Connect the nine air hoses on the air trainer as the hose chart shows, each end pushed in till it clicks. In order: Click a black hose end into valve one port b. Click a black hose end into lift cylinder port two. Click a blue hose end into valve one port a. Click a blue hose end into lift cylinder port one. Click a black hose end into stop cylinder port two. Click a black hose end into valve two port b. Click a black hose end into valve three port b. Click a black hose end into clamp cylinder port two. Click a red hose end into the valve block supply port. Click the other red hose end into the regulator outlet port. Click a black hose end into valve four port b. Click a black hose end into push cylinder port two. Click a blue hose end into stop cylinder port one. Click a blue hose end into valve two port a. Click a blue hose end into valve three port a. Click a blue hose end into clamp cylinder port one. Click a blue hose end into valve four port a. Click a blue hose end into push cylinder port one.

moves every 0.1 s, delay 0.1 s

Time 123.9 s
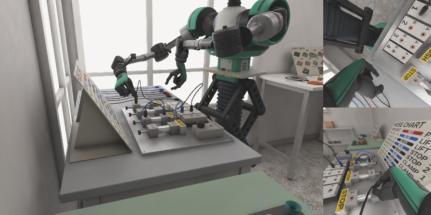C518 R468568507558580484479495402000t515538625i516553626m506544571r490541562l479540556e496523602 L512560534430571511428431488014t515474624i515433625m507457574r490460566l479461559e559503454

R500498500t500488500i499514500m500500504r500499503l500499503
R496494501t500489500i499514499m500500502r500500502l500500502
R492487502i499508499m500500501
R486480505t500498500i500502500
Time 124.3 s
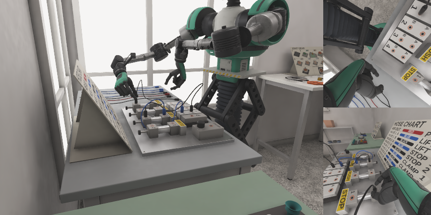C518 R467566507558580484480496402013t515527625i515567625m506544574r490540566l478539559e495522602 L512560534430571511428431488014t515474624i515433625m507457574r490460566l479461559e559503454

R481473508501500500500l501500500
R482466514503502501500i500499500
R489462522507505501500
R505467530513508502500e499475535
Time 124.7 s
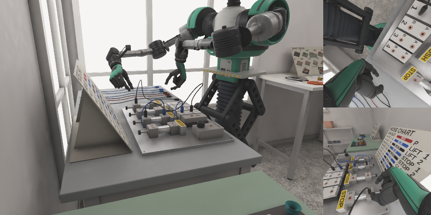C518 R460554512557581485477498403015t515526625i516567625m506544574r490540566l479539559e492516605 L512560534430571511428431488014t515474624i515433625m507457574r490460566l479461559e559503454

R521476534517511502500e504473544
R532485535520513503500
R537492534521513502500
R538495531521514502500
